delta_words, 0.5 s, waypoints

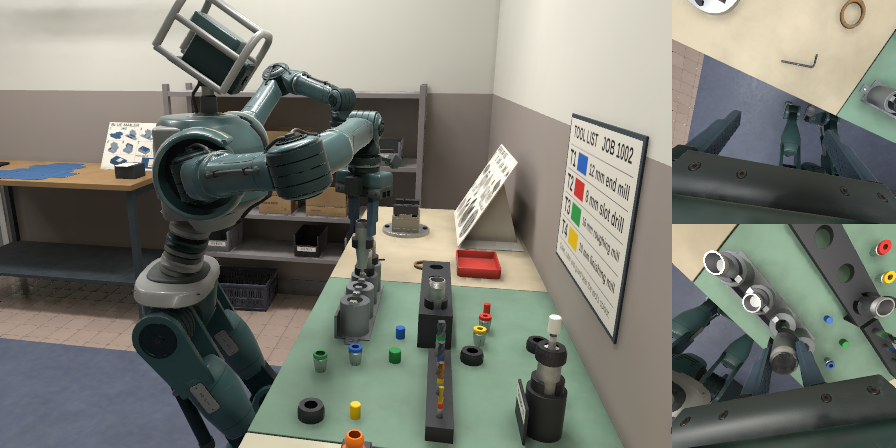R 56 312 1068, 0 100 0, 78 0 -62, 32. L 17 282 1491, 0 100 0, 3 0 -100, 110. Base. Camera 512, 0 27 96, 100 0 0

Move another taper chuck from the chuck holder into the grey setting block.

R left 4 down 13 away 1 cw 2 close 32 L right 0 B500500500
